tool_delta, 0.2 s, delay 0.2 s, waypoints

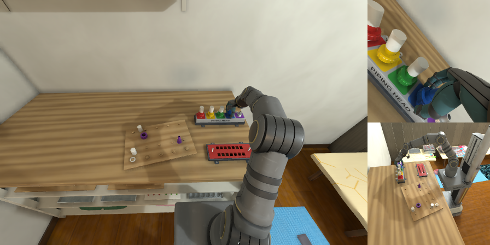R 264 522 581, 2 100 -3, -8 3 100, 38, tips 13 14 105, 21 64 105, 5 64 105. Base. Camera 583, 0 72 70, 100 0 0

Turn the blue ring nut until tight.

R498502496497500396478t500504500i499494500m500494500 B500500500
